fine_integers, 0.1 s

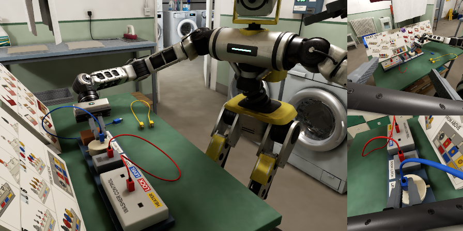R 574 -200 71, 22 78 -58, 96 -27 0, 13. L 209 257 425, 68 -67 -31, -74 -61 -30, 110. Base. Camera 918 472 461, -64 -64 -41, -70 71 -1
57419,-19961,7088,-19037,-14435,-9794,1285,20943,25705,42543,20012,-12241,16578,11000,0,0,0

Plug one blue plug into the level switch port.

57488,-19887,6293,-19086,-14457,-9772,0,21027,25700,42516,20018,-12239,16567,11000,-16,2,3
